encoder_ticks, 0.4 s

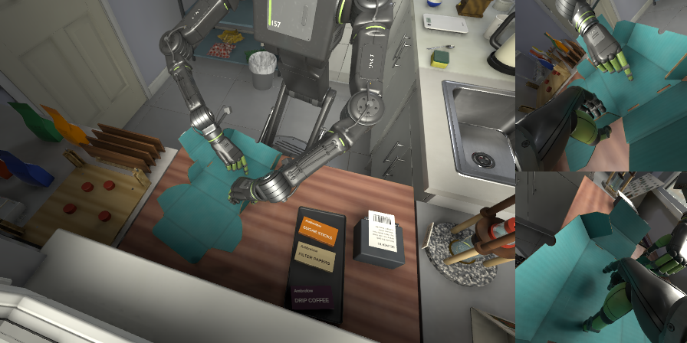R joints 58 27 -89 81 87 -40 -40, 448 -8 13, 1 1 -100, 10 99 1, 72, tips 15 -14 122, 15 102 124, 6 44 74, -10 40 66, -22 39 60. L joints 65 24 -79 49 110 -64 -81, 558 122 56, 1 0 -100, 4 100 0, 26, tips 15 -25 124, 21 -68 125, 4 -65 125, -13 -66 122, -28 -69 110. Torso joints 458. Base. Camera 851 352 770, -47 -30 -83, -53 85 -1
2709,2350,1035,2969,3037,1589,1596,72,15,-14,122,15,102,124,6,44,74,-10,40,66,-22,39,60,2785,2315,1149,2600,3299,1317,1128,26,15,-25,124,21,-68,125,4,-65,125,-13,-66,122,-28,-69,110,458,0,0,2048

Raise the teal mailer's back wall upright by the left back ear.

2697,2348,1033,2955,3041,1595,1578,57,14,-8,123,15,92,127,6,43,75,-10,40,67,-21,40,59,2785,2314,1149,2596,3299,1316,1126,14,15,-31,124,21,-60,125,4,-57,125,-13,-58,122,-28,-59,109,458,0,0,2048
